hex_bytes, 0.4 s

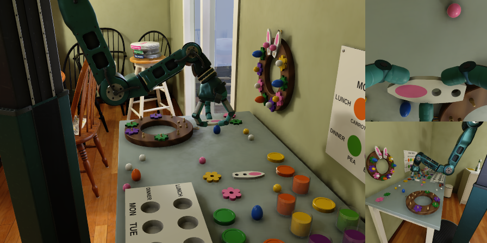R 88 426 1039, 0 100 0, -93 0 38, 43, tips 0 -31 137, 25 14 136, -27 16 136. Base. Camera 521, -1 37 93, 100 2 0

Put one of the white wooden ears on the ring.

4F5B8181880680094ECDC8008008007F37FE7FE800800800800800800
